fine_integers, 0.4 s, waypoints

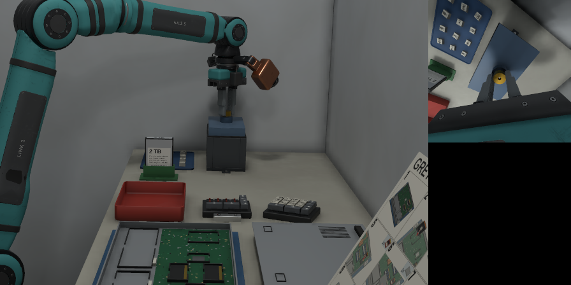R 702 319 156, 0 0 -100, 85 53 0, 25. Camera 227 -1626 501, 22 95 -21, 98 -22 2
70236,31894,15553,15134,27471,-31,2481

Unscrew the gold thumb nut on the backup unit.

70179,31953,15779,-787,31362,-9,14
